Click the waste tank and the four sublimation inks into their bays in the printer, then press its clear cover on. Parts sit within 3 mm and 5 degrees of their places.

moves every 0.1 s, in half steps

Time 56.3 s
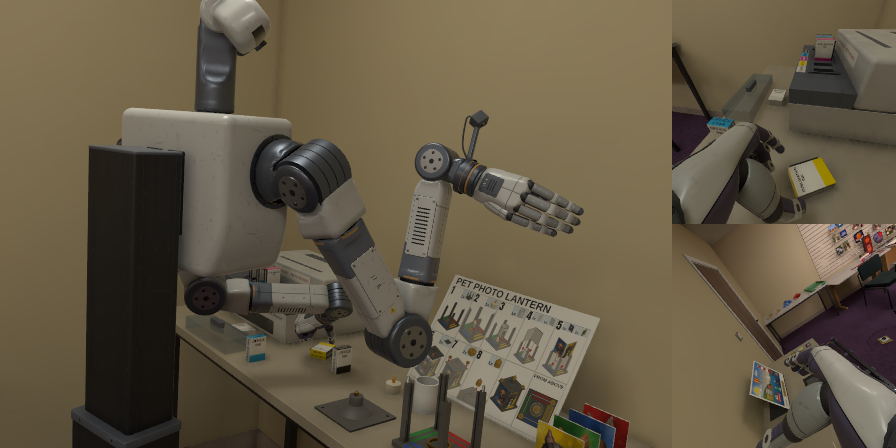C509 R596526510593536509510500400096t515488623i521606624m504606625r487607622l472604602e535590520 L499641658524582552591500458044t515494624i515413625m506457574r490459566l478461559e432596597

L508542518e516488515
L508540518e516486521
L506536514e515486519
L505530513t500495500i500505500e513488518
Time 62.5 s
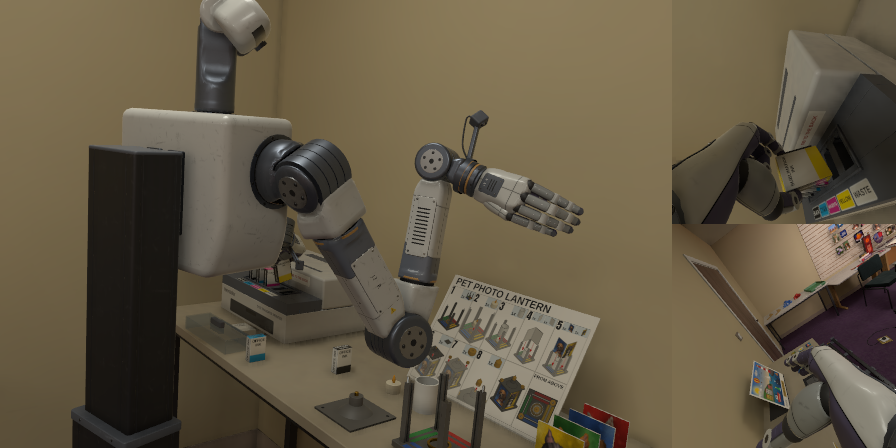C509 R596526510593536509510500400096t515488623i521606624m504606625r487607622l472604602e535590520 L468602713455566561427512433028t515484624i515426625m506455563r490457556l478458551e393555648

L495514540497512530500
L498524537498508520500
L501532534500504511500
L502524521
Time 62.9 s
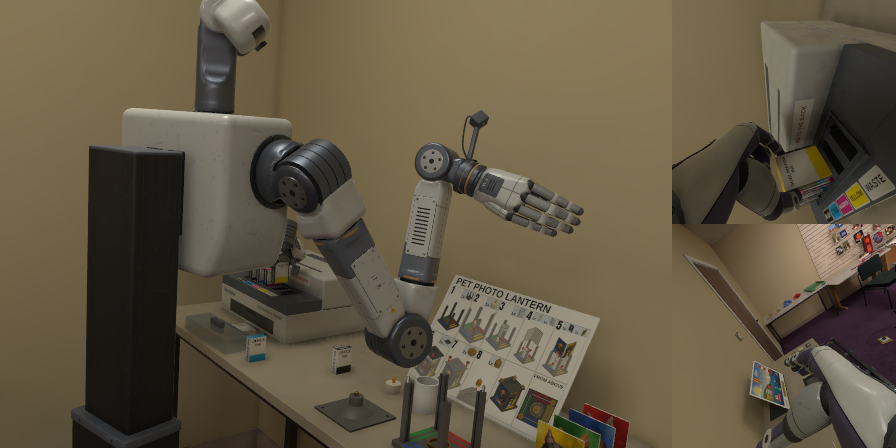C509 R596526510593536509510500400096t515488623i521606624m504606625r487607622l472604602e535590520 L467606720449559562423500437028t515484624i515426625m506455563r490457556l478458551e398554649

hold
hold
Lt502483497
hold
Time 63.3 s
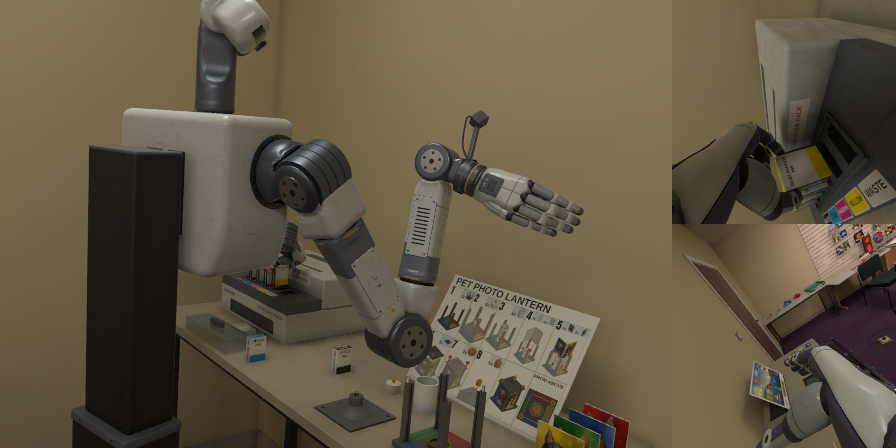C509 R596526510593536509510500400096t515488623i521606624m504606625r487607622l472604602e535590520 L468608722449559563422500437028t515484624i515426625m506455563r490457556l478458551e399555649

L500502500499500501500
L500508500
L500512500497500500500
L499514499
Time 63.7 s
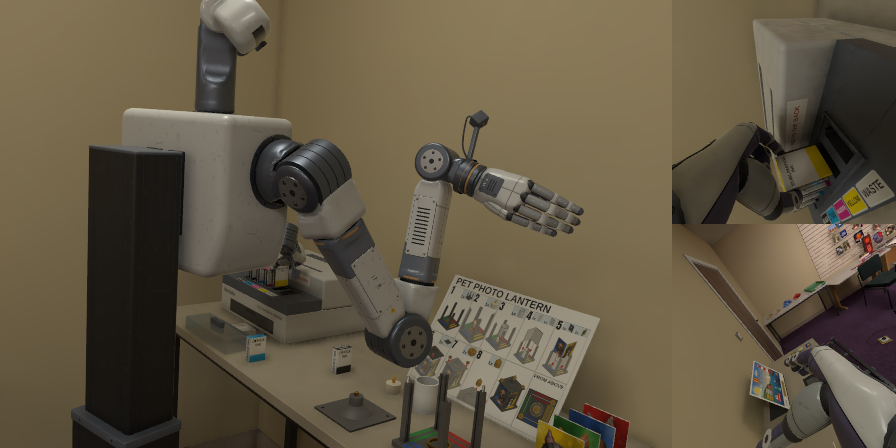C509 R597526511593536509510500400096t515488623i521606624m504606625r487607622l472604602e535590520 L468609722449559562422499437028t516484624i515426625m506455563r490457556l478458551e399555649

L497512500
L499512499
L500512500
L501512499
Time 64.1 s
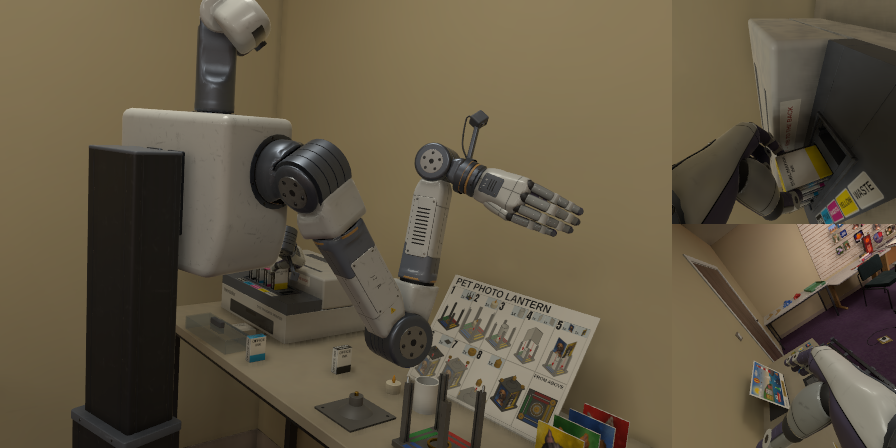C509 R596526510593536509510500400096t515488623i521606624m504606625r487607622l472604602e535590520 L467611721449559562422499437028t516484624i515426625m506455563r490457556l478458551e399556648

L500512500
L500512500
L500512500
L500512500
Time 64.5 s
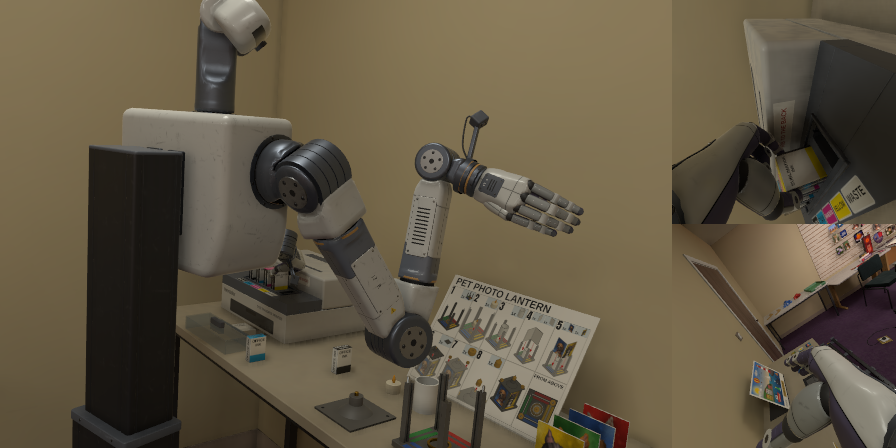C509 R596526510593536509510500400096t515488623i521606624m504606625r487607622l472604602e535590520 L467614721449559562422499437028t516484624i515426625m506455563r490457556l478458551e400557648

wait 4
Lt501490499i501509499
Lt500498500i500502500
Lt500502500i500498500
Lt500504500i500496500
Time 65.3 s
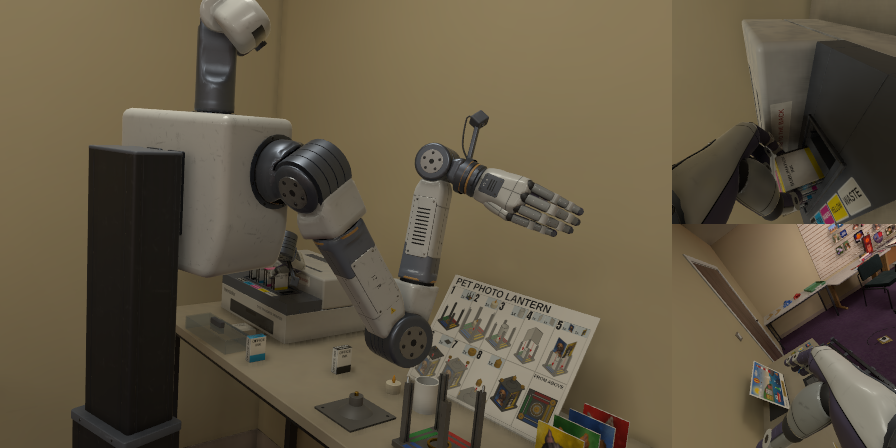C509 R596526510593536509510500400096t515488623i521606624m504606625r487607622l472604602e535590520 L468615721449559562422499437030t515485624i515424625m506455563r490457556l478458551e400558648

L499500501t500507500i500492500m500500502r500501501l500501501
Li500492500m500501506r500501502
Lt500504500i500495500r500502506l501502505
Lt500501500m500500506r500501504l501501504
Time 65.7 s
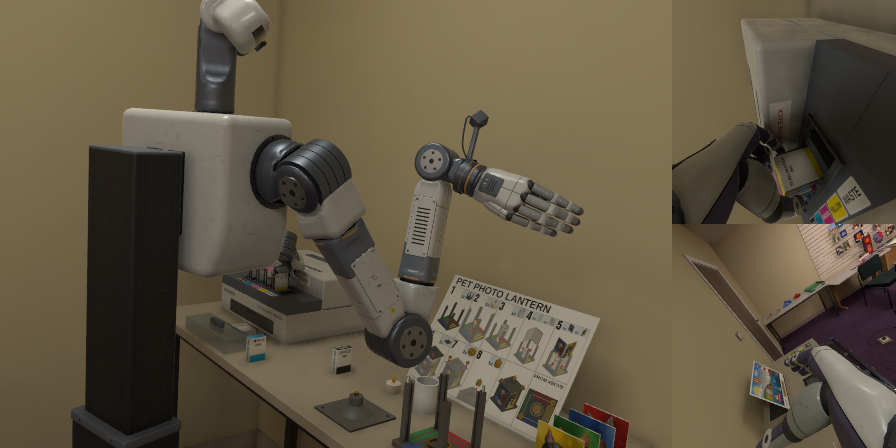C509 R596526510593536509510500400096t515488623i521606624m504606625r487607622l472604602e535590520 L467615722449559562422499437040t515491624i515416625m506456568r490458558l478460552e400558648

Lm500500506l501501506
L500498500r500502503
L500488500499500499500r500502503l501501504
L496462502493502493500m500500501r500501503l500500502e481474512
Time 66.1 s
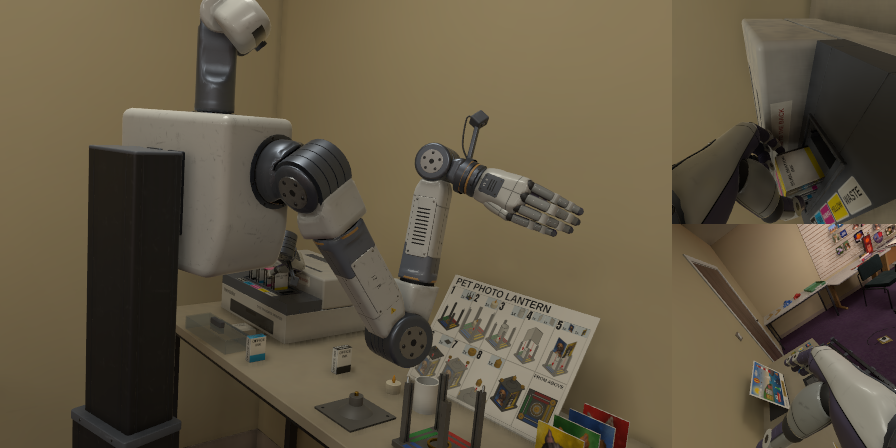C509 R597526510593536509510500400096t515488623i521606624m504606625r487607622l472604602e535590520 L467614721449560562422499437040t515491624i515416625m506456574r490461563l478461558e400557648

L489440500486502489500r500500502
L476432494477500481500
L463446481470500477500t500490500i500510500r500499502l501500500
L454464470467500474500t500488500i500512500
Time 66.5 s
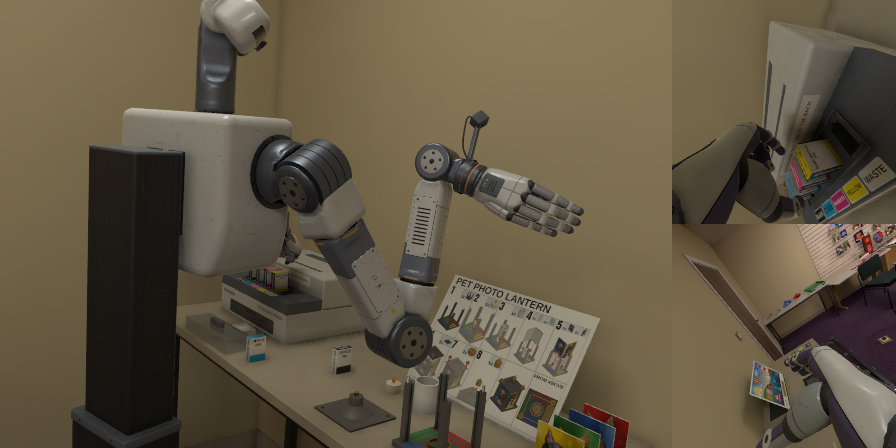C509 R597526510593536509510500400096t515488623i521606624m504606625r487607622l472604602e535590520 L464603720456573553422499438038t515490624i515418625m506456574r490461565l478461559e390550650

L452486460467500474500t500489500i500512500
L452504455467500474500t500490500i500512500
L453516456467500474500t500491500i500511500
L456526456467500474500t500491500i500505500
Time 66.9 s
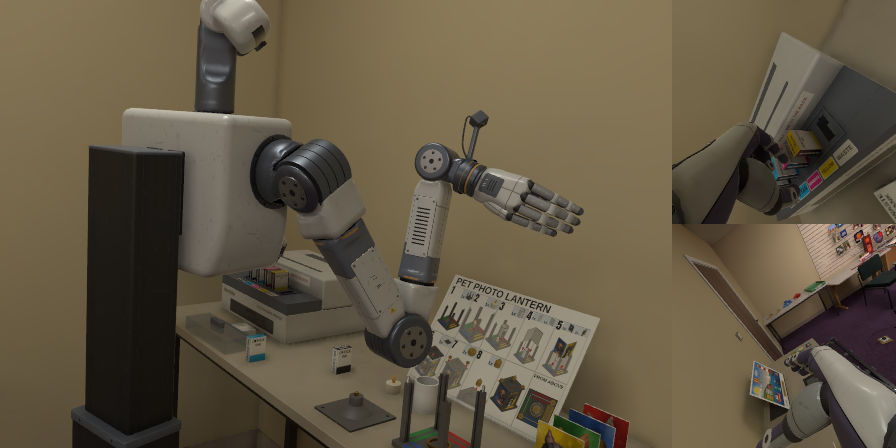C509 R596526510593536509510500400096t515488623i521606624m504606625r487607622l472604602e535590520 L455603711470589536421498438016t515476624i515433625m506456574r490460566l479461559e375545647

L461534460467500474500t500501500
L464544463467500474500t501496499i501506499r500500499
L468552467467502474500t500499500i500501500r501500500
L474556472467502474500t501493499i501506499r500500499
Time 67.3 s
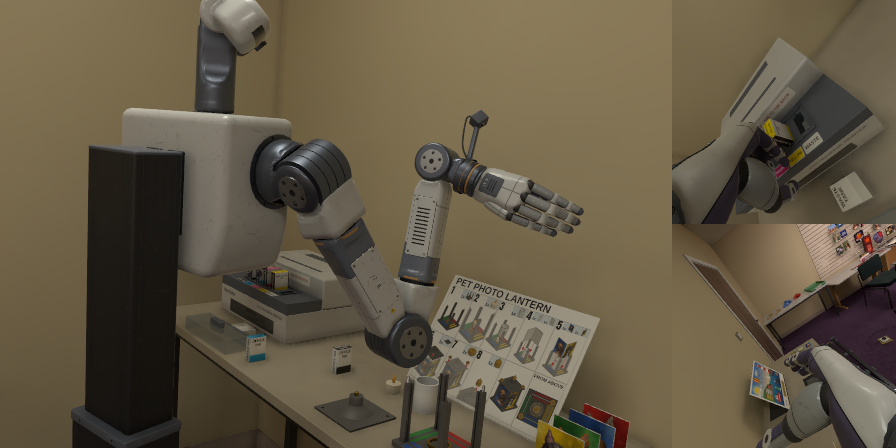C509 R596526510593536509510500400096t515488623i521606624m504606625r487607622l472604602e535590520 L449611703486598515421499439009t515472624i516438625m506456574r490460566l479461559e365543643

L477560478467500474500t500500501i500499500r500500501
L481564482467500474500t500498499i500503499r499500500
L484566488467500474500t499500501i499498501e504516496
L490564493470500474500t500496499i500502500
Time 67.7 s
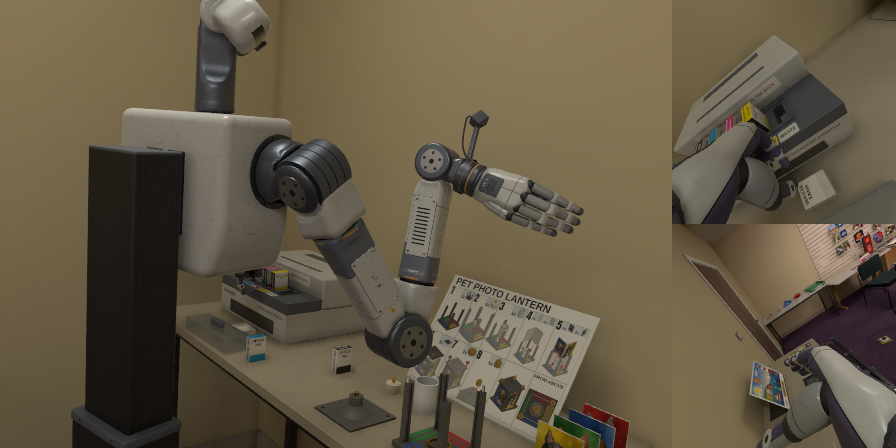C509 R596526510593536509510500400096t515488623i521606624m504606625r487607622l472604602e535590520 L445624698503600494420499440006t515469624i516439625m506456574r490460566l479461559e363545641

L494560497472500477500t500491498i501508498m500500497r500500497l500500498
L496554499477500481500t500500501i500499500m500500501r501500500l500500501
L499540499483500484500t500503501m500500501r500500501l500500501
hold
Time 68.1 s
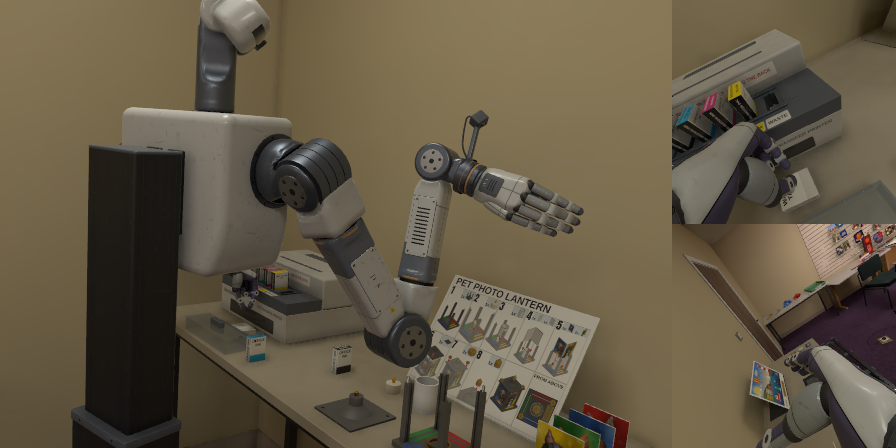C509 R596526511593536509510500400096t515488623i521606624m504606625r487607622l472604602e535590520 L445634698517596478420500440004t515467624i516440625m506456574r490460565l479461560e367553640

Lt500502500
L500498500
L500500500
L500502500
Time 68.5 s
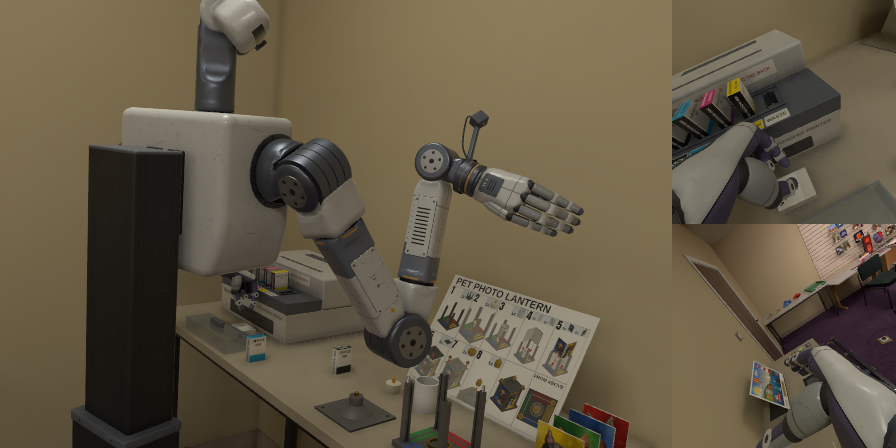C509 R596526510593536509510500400096t515488623i521606624m504606625r487607622l472604602e535590520 L445634697518596477420500440007t515469624i516438625m506456574r490460566l479461560e368554640

L500520500499502501500
L500544500
L500560497
L500558497
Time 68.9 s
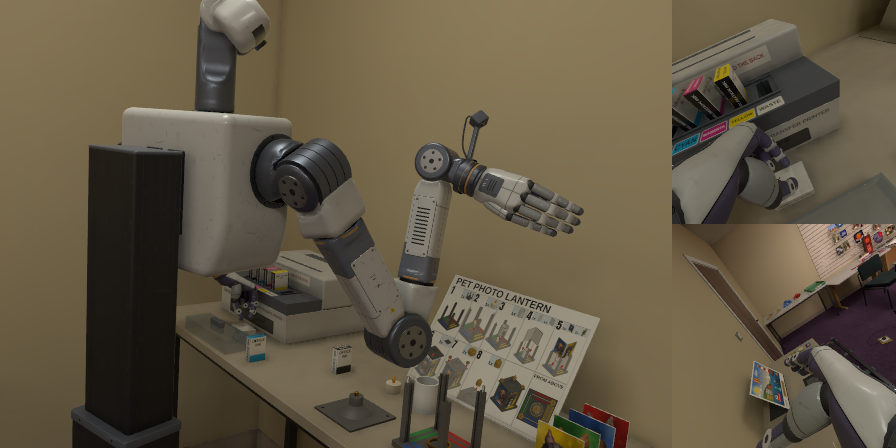C509 R596526510593536509510500400096t515488623i521606624m504606625r487607622l472604602e535590520 L445643697517595476420500441007t515469624i516438625m506456574r490460566l479461560e371558639

L500544500
L500532500
L508518488
L519508477
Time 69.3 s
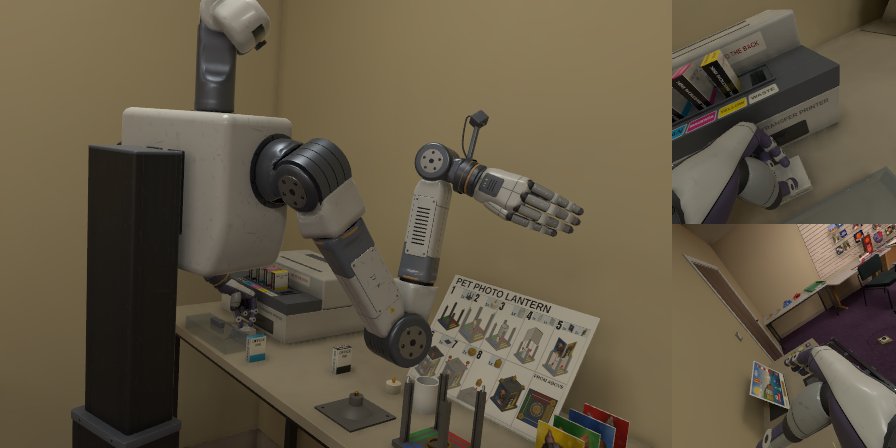C509 R596526510593536509510500400096t515488623i521606624m504606625r487607622l472604602e535590520 L446647696517596476420500440006t514468624i516438625m506456574r490460566l479461560e374562638

L529510464e494494503
L532510464
L531508461
L531508461
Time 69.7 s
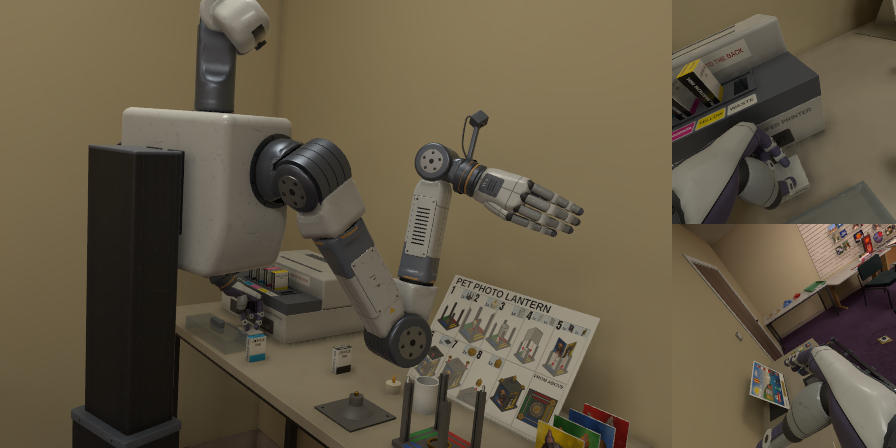C509 R596526510593536509510500400096t515488623i521606624m504606625r487607622l472604602e534590520 L451647690517596476420500440005t514467624i516438625m506456574r490460566l479461560e373560639

L530508460t502502501
L530508460t502503501
L531508458
L533508459t503503501
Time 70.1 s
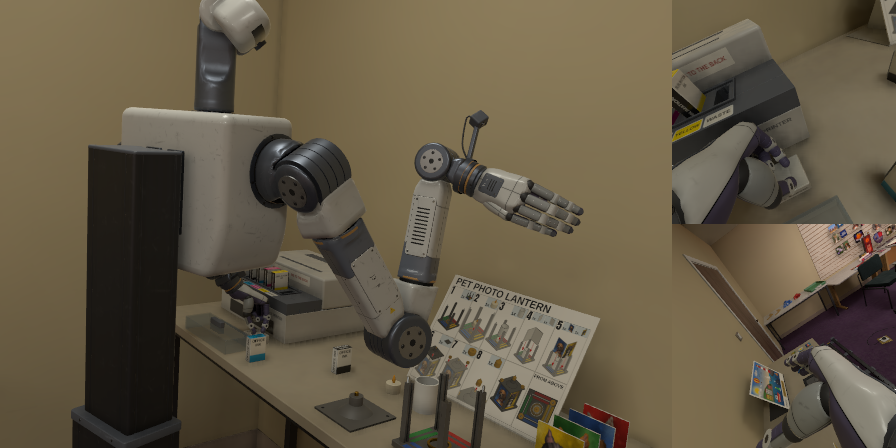C509 R596526510593536509510500400096t515488623i521606624m504606625r487607622l472604602e534590520 L456647684517596477420500440005t514467624i516438625m506456574r490460566l479461560e373559639

L533508459t503504501
L530508460
L530508460
L530508460e509494508
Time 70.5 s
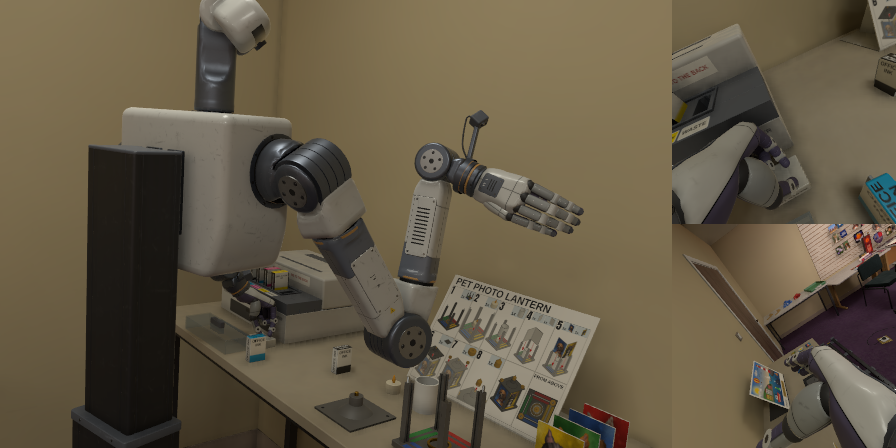C509 R596526510593536509510500400096t515488623i521606624m504606625r487607622l472604602e535590520 L462647677517596477420500440007t516469624i516438625m506456574r490460566l479461560e373559640

L531508461
L530508460t500503501
L530508460
L530508460t499502501
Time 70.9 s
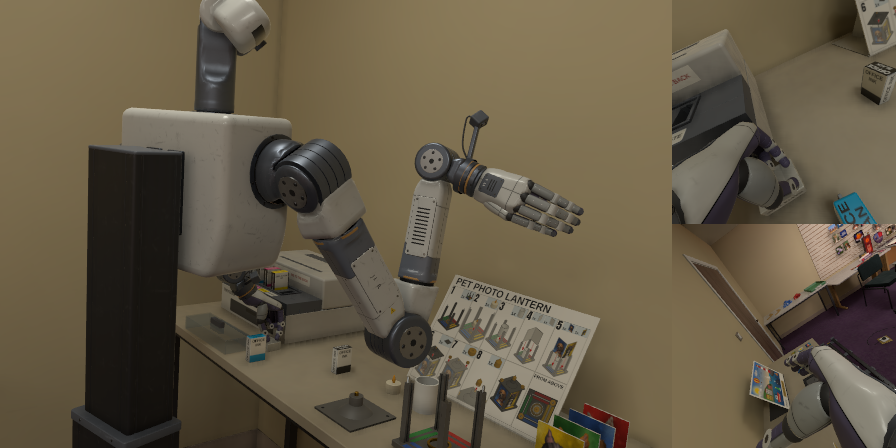C509 R596526510593536509510500400096t515488623i521606624m504606625r487607622l472604602e535590520 L468647670517596476420500440007t517469625i516438625m506456574r490460566l479461560e375558641

L530508460t499502501
L530508460
L529510461
L529510461t499502500
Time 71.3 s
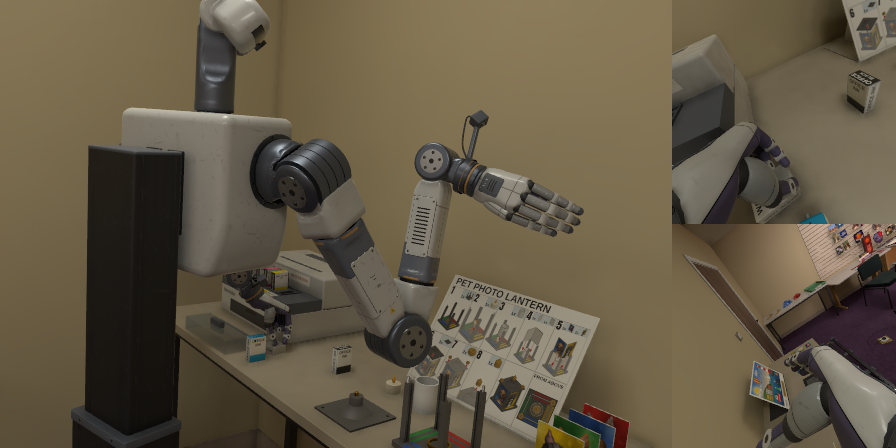C509 R596526510593536509510500400096t515488623i521606624m504606625r487607622l472604602e535590520 L474647664517596476420500441007t516469625i516438625m506456574r490460566l479461560e376561640

L529510461
L529510461
L529510461
L529502464t498502500
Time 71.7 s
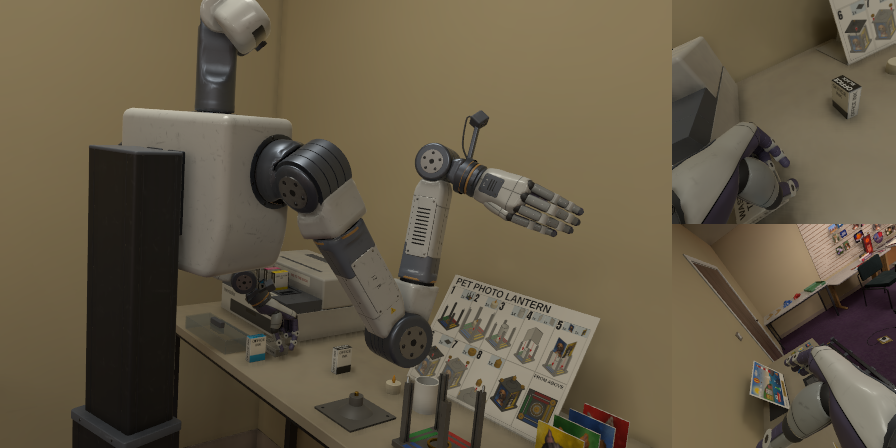C509 R597526511593536509510500400096t515488623i521606624m504606625r487607622l472604602e535590520 L479648657517596476420499441008t515470625i516438625m506456574r490460566l479461560e378566638

L529498464t500499500
L529498464
L530500465
L530500465t500499500
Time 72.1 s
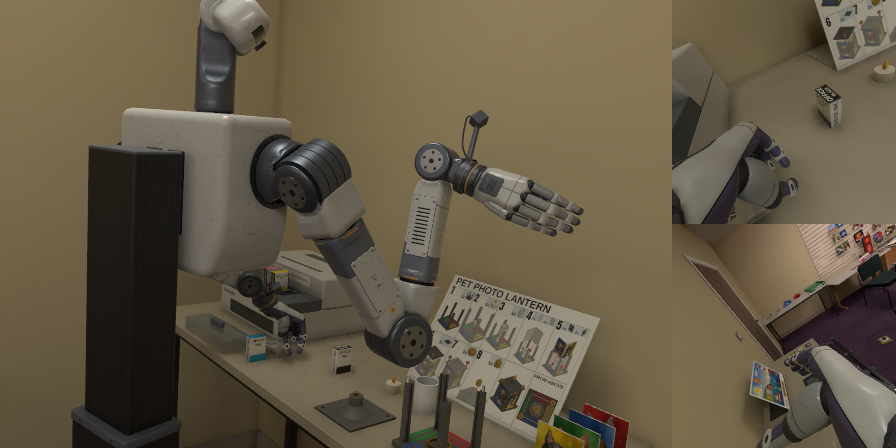C509 R596526510593536509510500400096t515488623i521606624m504606625r487607622l472604602e535590520 L484648650517596476420499441007t515469625i516438625m506456574r490460566l479461560e381570636

L529502467
L530498465
L521494475
L510486487
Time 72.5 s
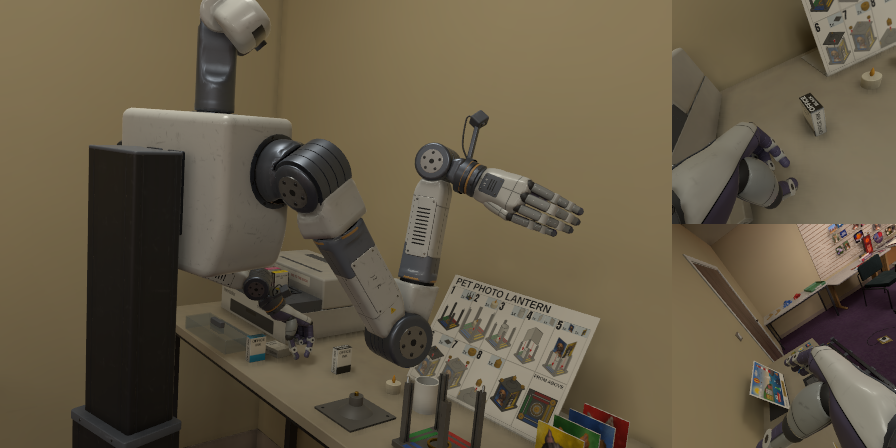C509 R597526510593536509510500400096t515488623i521606624m504606625r487607622l472604602e535590520 L489647644517596476420500440007t515469625i516438625m506456574r490460566l479461560e383574633

L501472499
L499458501e491478516
L500446503
L500440500
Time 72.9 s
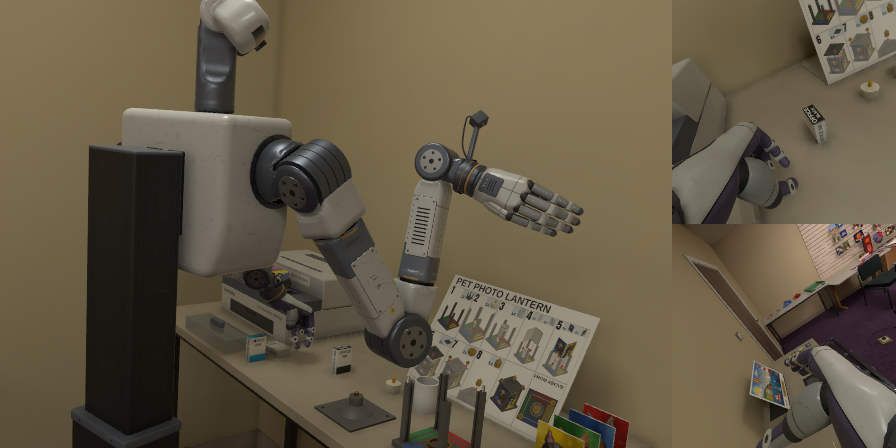C509 R596526511593536509510500400096t515488623i521606624m504606625r487607622l472604602e535590520 L489639644517596476420500441007t515469625i516438625m506456574r490460566l479461560e382571635

L500456500
L500478500
hold
hold
hold
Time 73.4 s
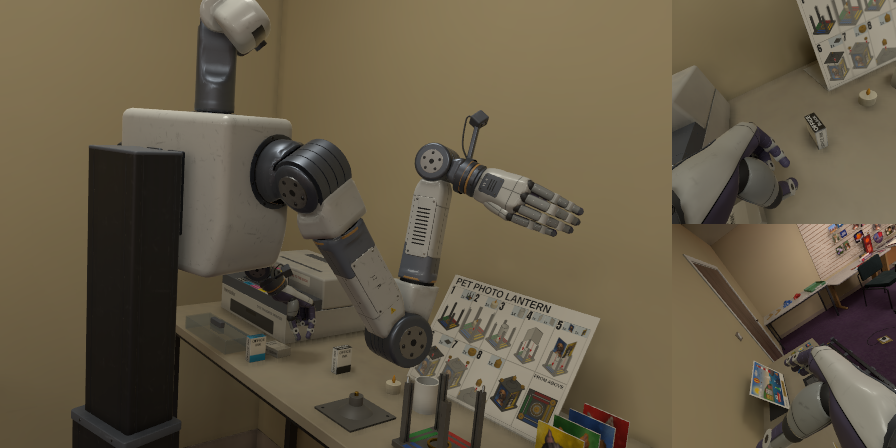C509 R596526510593536509510500400096t515488623i521606624m504606625r487607622l472604602e535590520 L489635644517596476420500441007t515469625i516438625m506456574r490460566l479461560e381569637

L485486516496498496500t500509500i499490500
L466472534493496493500t500521500i499478500
L442474555488492489500t500524500i500476500
L430492563483490486500
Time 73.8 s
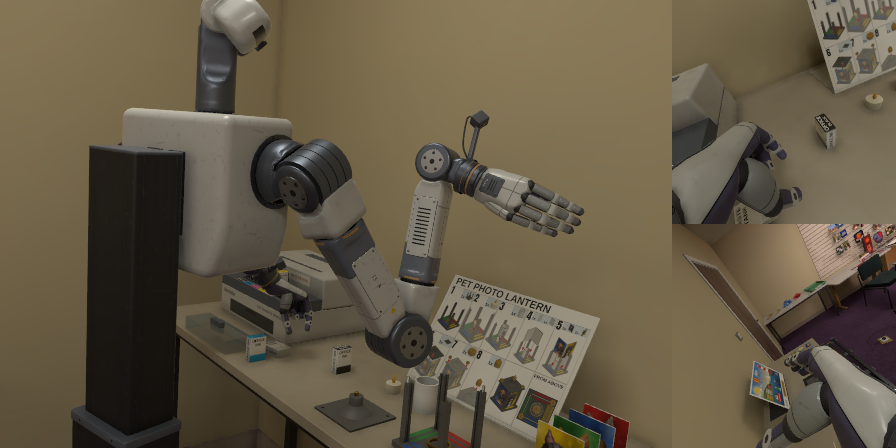C509 R597526510593536509510500400096t515488623i521606624m504606625r487607622l472604602e535590520 L484631649521594473421500439033t515486625i515419626m506456574r490460566l479461560e375564638

L423508570480488484500
L427512571481488485500
L431518573483488484500e467488488
L438520571484488485500e475522471
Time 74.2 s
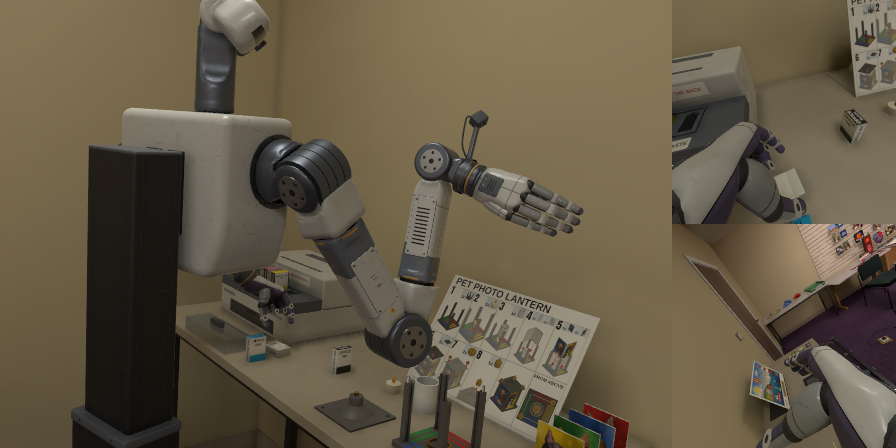C509 R596526510593536509510500400096t515488623i521606624m504606625r487607622l472604602e535590520 L470633663533587464426500433045t515494625i515413625m506456574r490460566l479461560e367556638

L447528560485490486500
L460530551
L477526533496498496500
hold
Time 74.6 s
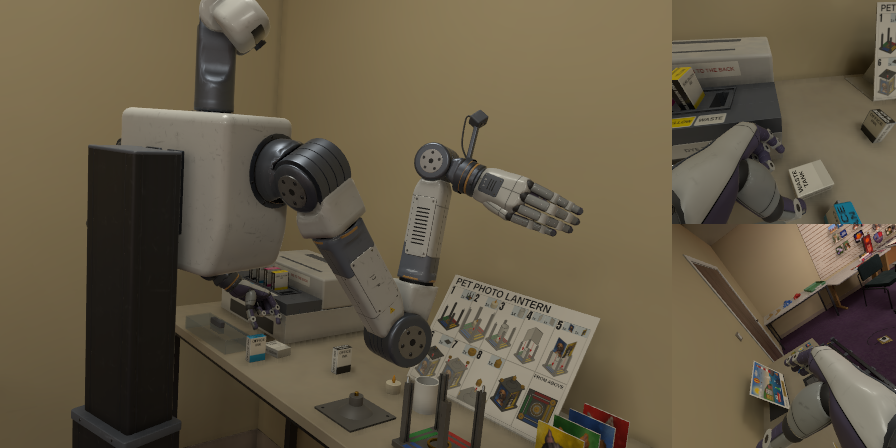C509 R596526510593536509510500400096t515488623i521606624m504606625r487607622l472604602e535590520 L462638673540582460429500429045t515494625i515413625m506456574r490460566l479461560e366563633

hold
hold
L500500500
L501504499
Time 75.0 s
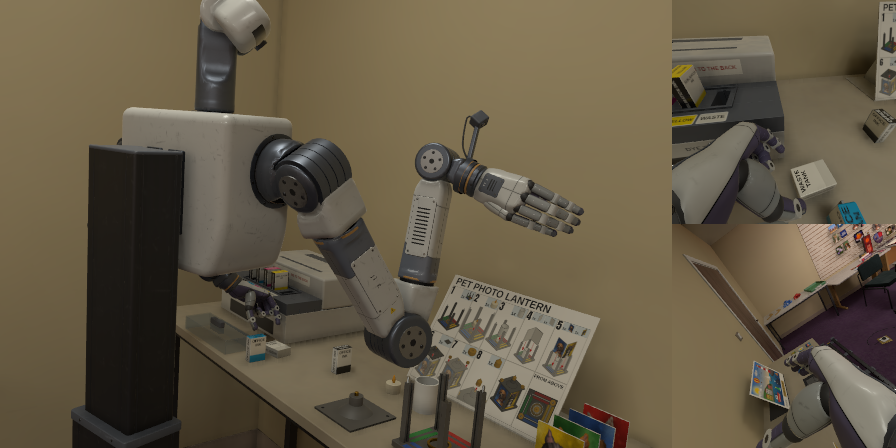C509 R596526510593536509510500400096t515488623i521606624m504606625r487607622l472604602e535590520 L462638673540582459429500429045t515494625i515413625m506456574r490460566l479461560e366563633

L507520496
L511534491
L512542487
L511540488
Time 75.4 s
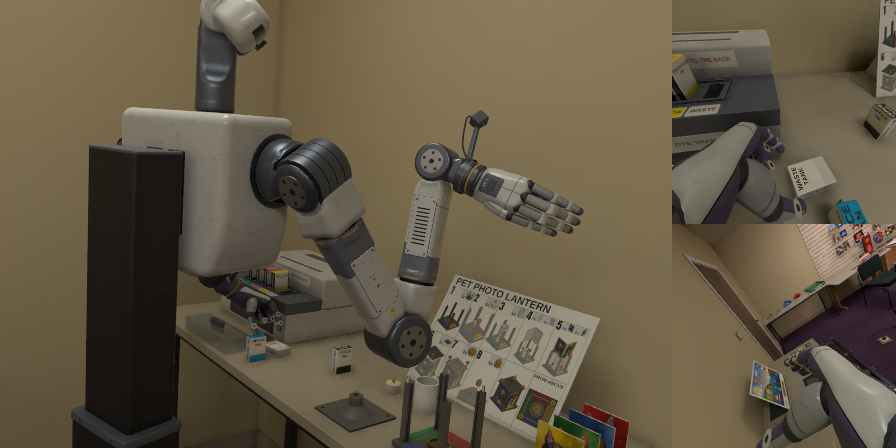C509 R597526510593536509510500400096t515488623i521606624m504606625r487607622l472604602e535590520 L464643672540582459429500429045t515494625i515413625m506456574r490460566l479461560e368567632

L511536488
L508530491t500496500i500506500
L508526491
L505520494
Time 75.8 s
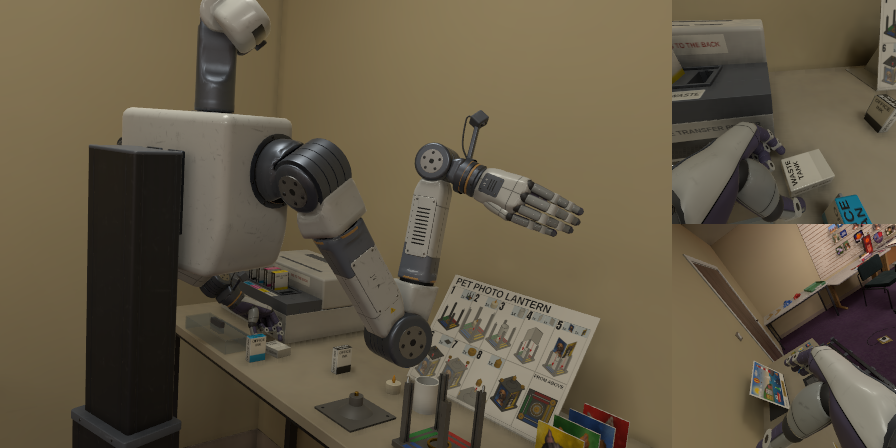C509 R596526510593536509510500400096t515488623i521606624m504606625r487607622l472604602e535590520 L465649670540582459429500429040t515492625i515417625m506456574r490460566l479461560e371571630

L504512496t500497500i500505500
Lt500497500i500505500
Lt500497500i500505500
Lt500497500i500505500
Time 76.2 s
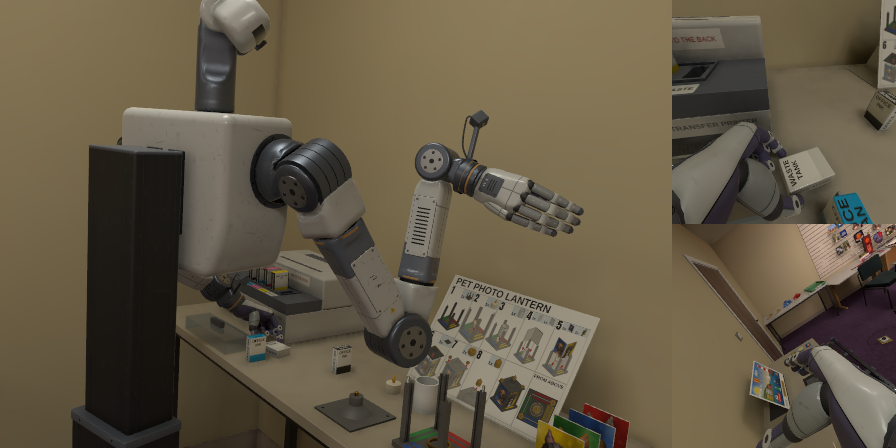C509 R596526510593536509510500400096t515488623i521606624m504606625r487607622l472604602e535590520 L466651670540582459429500429034t515488625i515422625m506456574r490460566l479461560e372572630

Lt500497500i500505500
Lt500501500i499500500
Lt500495499i500504499m500500499r500500499l500500499
Lt501489499i501510499m500500497r500500497l501500497
Lt501483498i502515497
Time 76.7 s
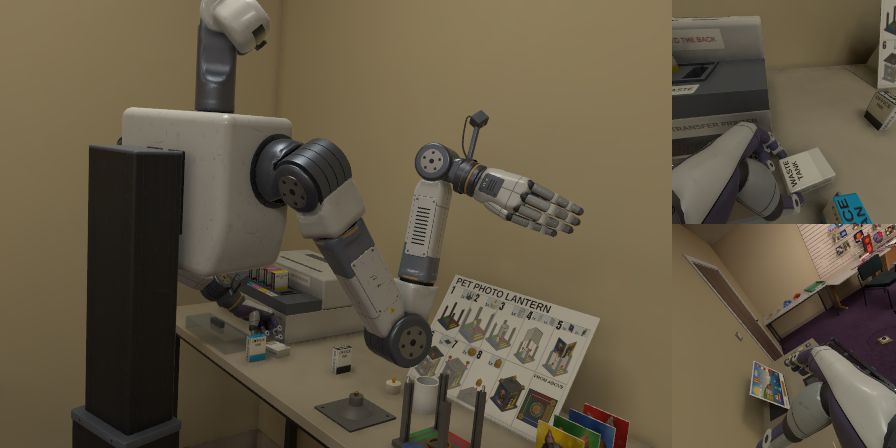C509 R596526510593536509510500400096t515488623i521606624m504606625r487607622l472604602e535590520 L466651670540582459429500429031t515487624i515425625m506456573r490460565l478461559e372572630

Lt501485498m500500497r500500497
Lt501483498i501516497m500500497r500500497l501500497
L499496501m500500497
L495480506m500500497r500500497
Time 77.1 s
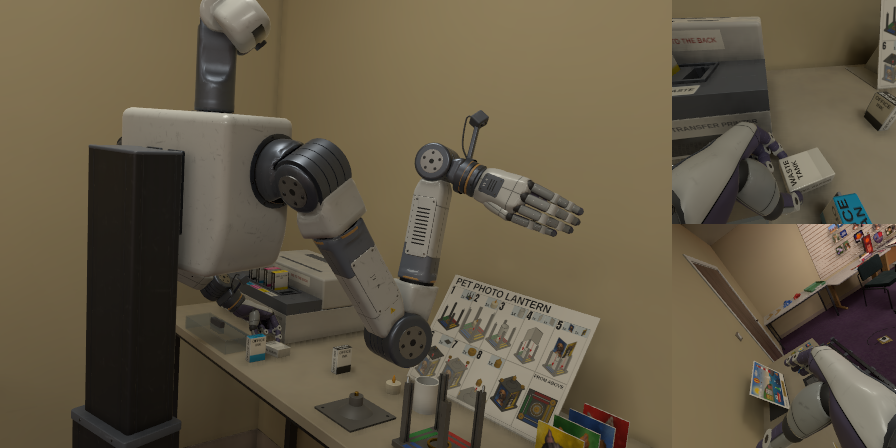C509 R596526510593536509510500400096t515488623i521606624m504606625r487607622l472604602e535590520 L466651670540582460429500429028t515485624i515427625m506456569r490460561l479461555e372572630

L489462512m500500497r500499497l500500498
L485446516e472462518
L485448513m500500497r500499497l500499498e474462516
L490466510e485476510
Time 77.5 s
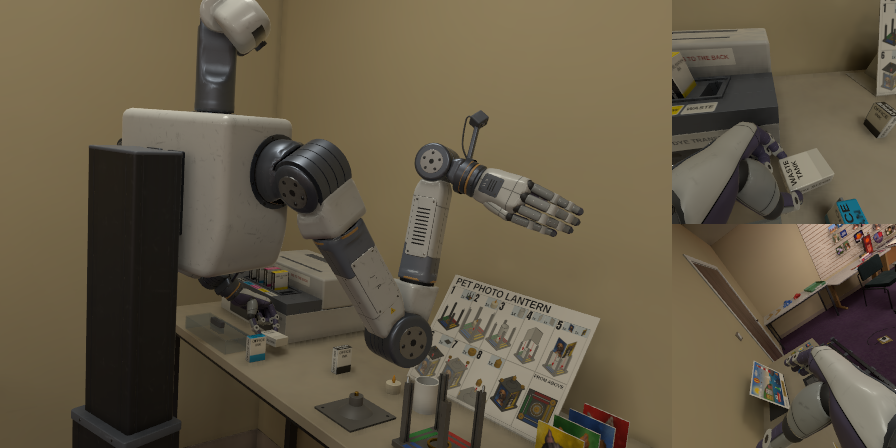C509 R596526510593536509510500400096t515488623i521606624m504606625r487607622l472604602e535590520 L463642672540582460429500429028t515485625i515427625m506456566r490459558l479460553e367566632

Lm500500497r500499498l500499498e494490503
L500500500499500499500
hold
Lt500484497m500499499r500499499l500499499
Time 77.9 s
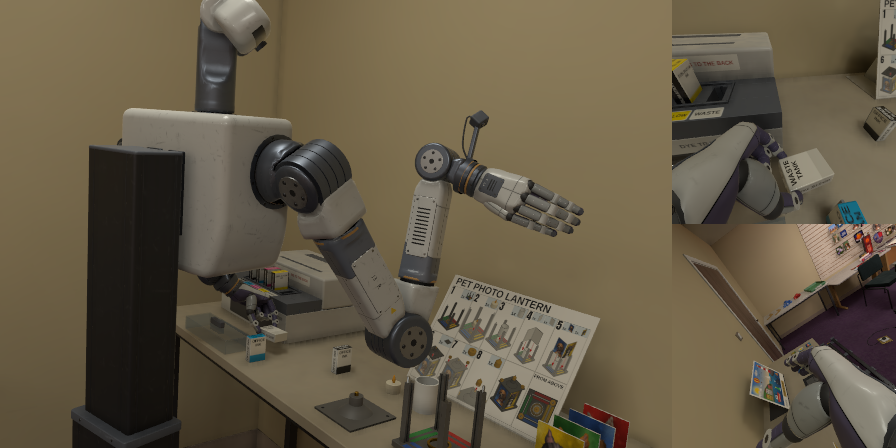C509 R597526511593536509510500400096t515488623i521606624m504606625r487607622l472604602e535590520 L463641673541582459429500429028t515485625i515427625m506456563r490459557l478459551e367565633

L500498500
L501470499503500503500
L501432499509502508500
L501400499517504514500
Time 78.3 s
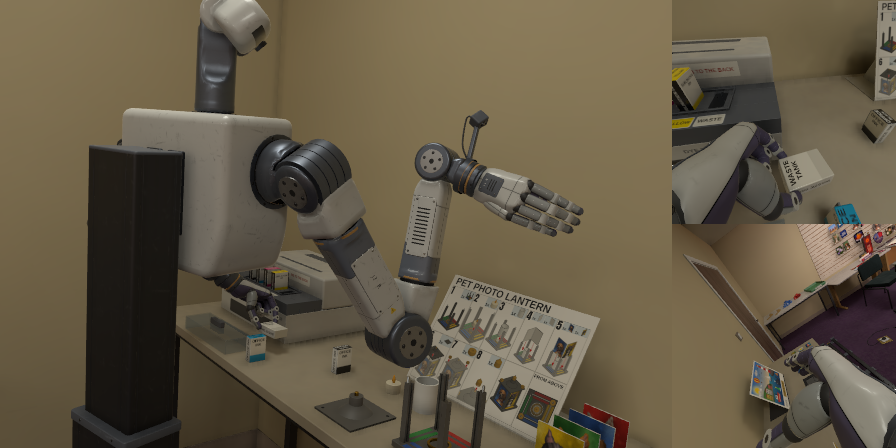C509 R596526511593536509510500400096t515488623i521606624m504606625r487607622l472604602e535590520 L463635673539583461429500429029t514485624i515427625m506455563r490458556l478459551e365560635

L501390496525506521500
L504388493529506525500
L505388494530504526500
L506388500532504527500
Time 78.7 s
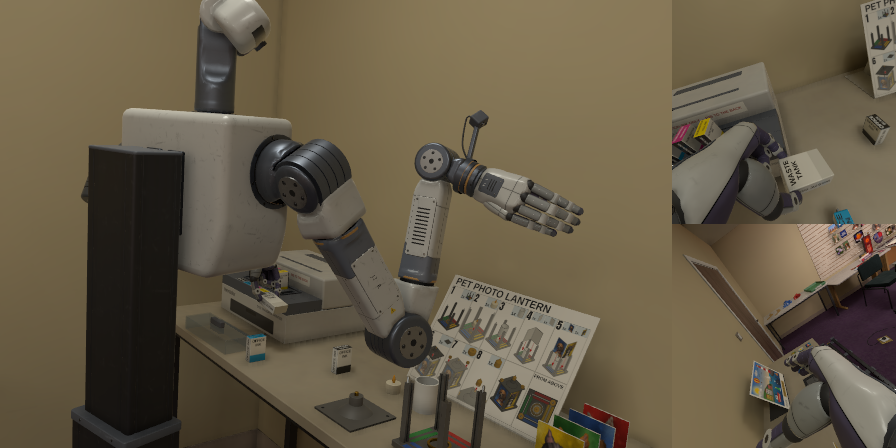C509 R596526510593536509510500400096t515488623i521606624m504606625r487607622l472604602e535590520 L463615672524594476426502432029t514485624i515427625m506455563r490458556l478459551e360545639

L507388504532504527500
L510390507532504527500
L514390508530506526500
L519394515530506526500
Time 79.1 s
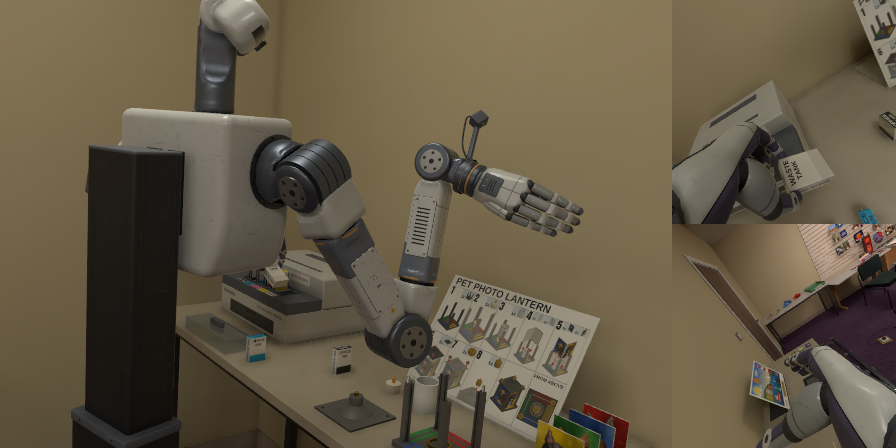C509 R596526510593536509510500400096t515488623i521606624m504606625r487607622l472604602e535590520 L464594674507600497424503435029t514485624i515427625m506455563r490458556l478459551e361540642

L523398525532506527500
L529406536532506527500
L534412549531506529500e576486539
L539430564531506529500
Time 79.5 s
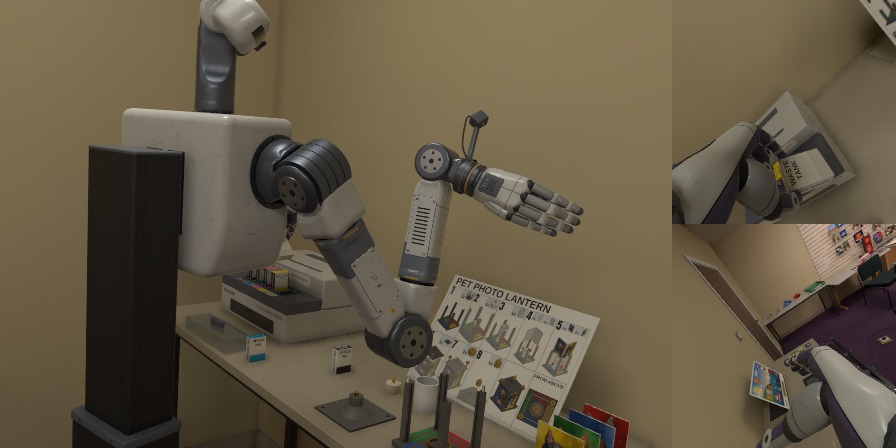C509 R596526510593536509510500400096t515488623i521606624m504606625r487607622l472604602e535590520 L468575681490598517421503438029t514485624i515427625m506455563r490458556l478459551e372539648

L543450577532506527500
L539488584532504527500
L534520587532504527500
L525558579532506527500
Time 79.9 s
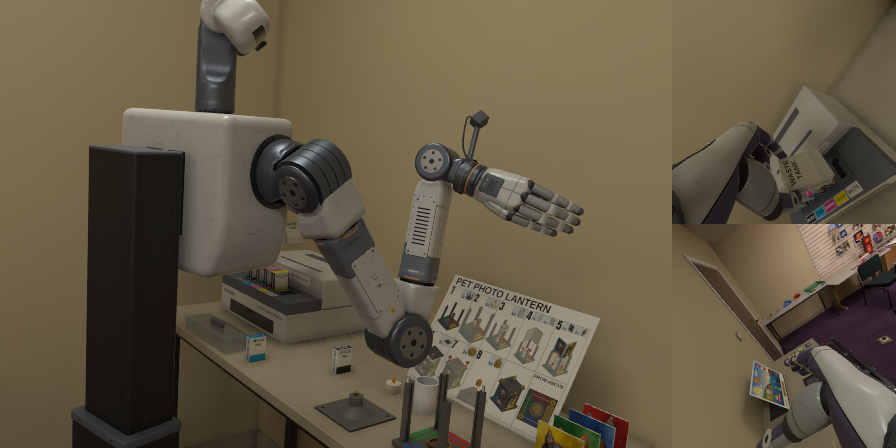C509 R597526510593536509510500400096t515488623i521606624m504606625r487607622l472604602e535590520 L475570697473589537419500441029t514485624i515427625m506455563r490458556l478459551e387539653

L515582566533506526500
L506600549533506526500
L498608537533506526500
L498610523530506526500e524542489
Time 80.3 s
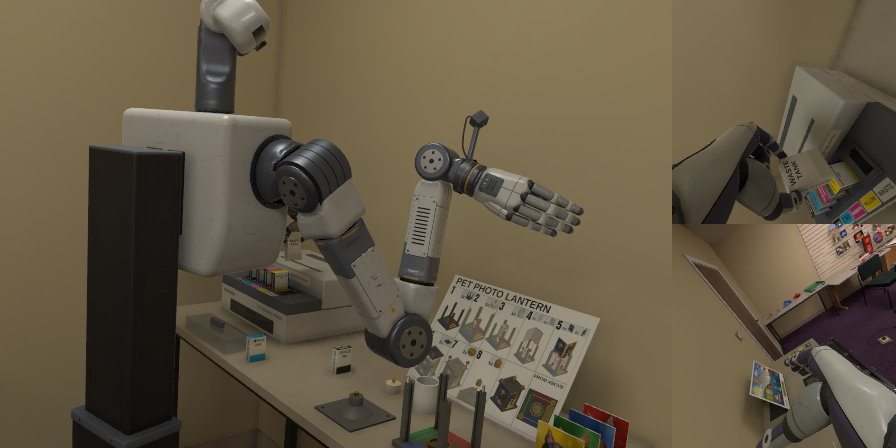C509 R596526510593536509510500400096t515488623i521606624m504606625r487607622l472604602e535590520 L477586709460573556417498444029t514485624i515427625m506455563r490458556l478459551e395545652

L496608513528506523500e521542487
L496596504522504518500e521538487
L496580502513504510500e515534487
L497552500
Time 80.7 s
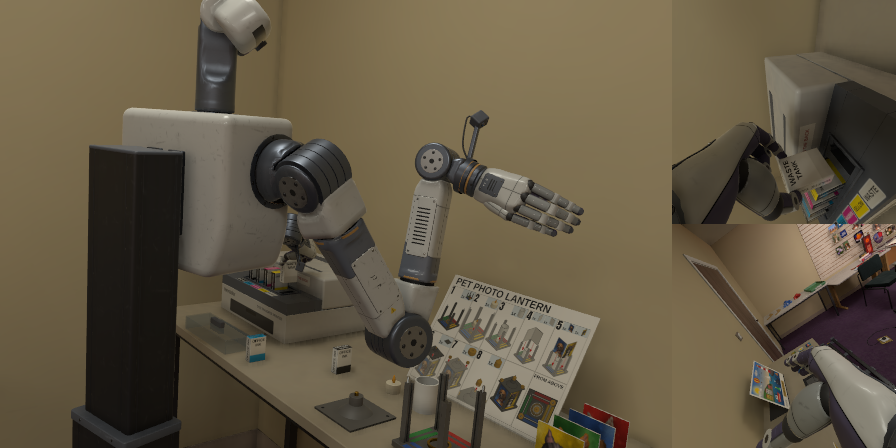C509 R597526511593536509510500400096t515488623i521606624m504606625r487607622l472604602e535590520 L476603711454558567416496446029t514485624i515427625m506455563r490458556l478459551e399553650

hold
L500506500500500500500
L500500500
hold
L500500500
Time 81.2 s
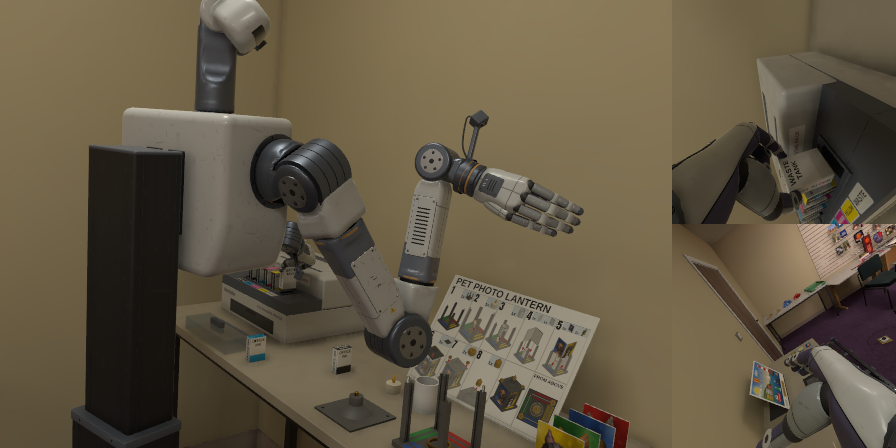C509 R597526510593536509510500400096t515488623i521606624m504606625r487607622l472604602e535590520 L476607711454558567416496446029t514485624i515427625m506455563r490458556l478459551e400554649

L500504500503500500500
L500510500503498500500
L500514497504498501500
L501514499503498500500
